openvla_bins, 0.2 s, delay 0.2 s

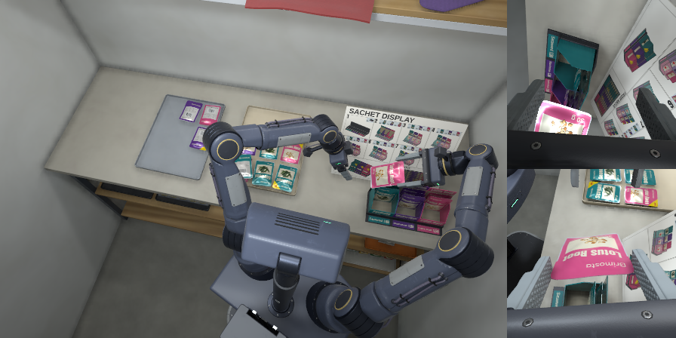R 480 10 1114, -72 17 67, 10 -94 33, 79. L 321 -16 1182, 51 46 73, 3 -85 52, 92. Base. Camera 1305, -5 -45 -89

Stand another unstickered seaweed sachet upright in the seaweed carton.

151 133 122 143 143 78 180 95 118 157 113 93 99 213 128 128 128
